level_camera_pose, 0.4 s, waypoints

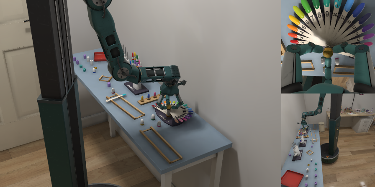R 136 1036 1625, -1 100 -1, 6 -1 -100, 29, tips 0 -23 136, 19 11 137, -20 11 136. Base. Camera 1870, 0 50 86, 100 1 0
R534759656499600499506499400029t500500500i500500500m500500500 B500500500

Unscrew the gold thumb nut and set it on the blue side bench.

R534759656500600499435500424018t500505500i495496500m504498500
